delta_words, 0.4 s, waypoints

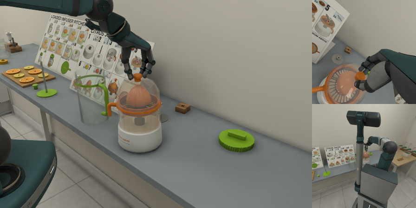R -57 309 837, 0 100 0, 83 0 55, 26, tips 15 25 124, 24 65 126, 6 66 125. Base. Camera 1398, 0 44 90, 100 1 0

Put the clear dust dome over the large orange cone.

R up 39 tipaway 0 open 67t500469500i500537500m500536500 B500500500
